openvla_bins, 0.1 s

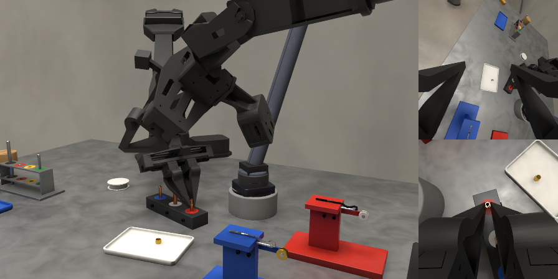R -38 119 759, 29 91 -28, -86 12 -50, 7. L -87 -12 492, -63 52 57, 21 -59 78, 66. Camera 321, -1 -98 -21

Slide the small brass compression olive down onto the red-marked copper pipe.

128 129 128 128 127 129 0 128 128 128 128 128 128 255
